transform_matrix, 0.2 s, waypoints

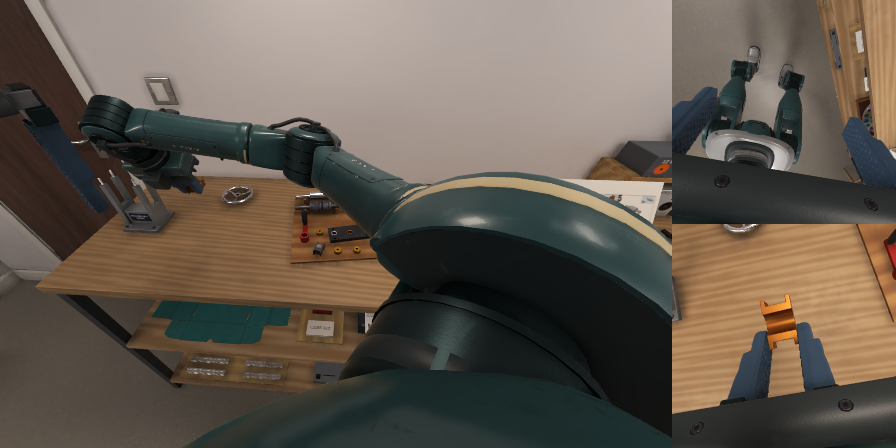R 630 -275 251, 27 -42 -87, -85 -53 0, 24. L 348 -32 446, 0 0 -100, 0 -100 0, 110. Base. Head -54 41. Camera 75 -69 571, 44 -61 -66, -81 -58 0
right matrix: 0.462 -0.845 0.267 0.630 -0.733 -0.534 -0.421 -0.275 0.498 -0.001 -0.867 0.251; gripper: 0.024
left matrix: 1.000 0.000 0.004 0.348 0.000 -1.000 0.000 -0.032 0.004 0.000 -1.000 0.446; gripper: 0.110
base: 0.000 0.000 0.000
head: -0.947 0.721

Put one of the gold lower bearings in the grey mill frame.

right matrix: 0.464 -0.846 0.264 0.632 -0.733 -0.534 -0.422 -0.275 0.498 0.002 -0.867 0.249; gripper: 0.008
left matrix: 1.000 0.001 0.000 0.351 0.001 -1.000 -0.001 -0.032 0.000 0.001 -1.000 0.444
base: 0.031 0.007 0.002
